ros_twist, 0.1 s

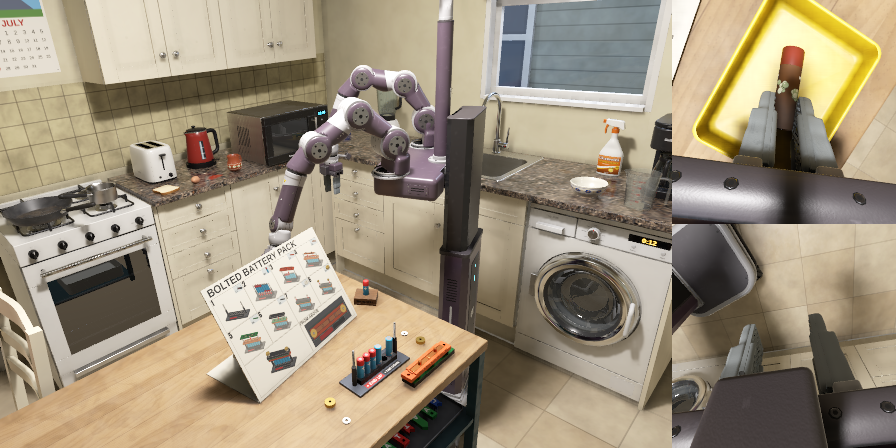R 422 -51 158, 0 0 -100, 95 -31 0, 43. L 324 568 24, -3 43 -90, 100 7 0, 18. Base. Camera -506 1632 831, 44 -80 -40, -89 -46 -5

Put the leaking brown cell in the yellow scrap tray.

right_twist: {linear: {x: 0.000, y: 0.000, z: 0.000}, angular: {x: 0.00, y: 0.00, z: 0.00}}
right_gripper: {position: 0.043}
left_twist: {linear: {x: -0.006, y: 0.001, z: -0.004}, angular: {x: 0.00, y: 0.00, z: 0.00}}
left_gripper: {position: 0.030}
cmd_vel: {linear: {x: 0.000, y: 0.000}, angular: {z: 0.00}}
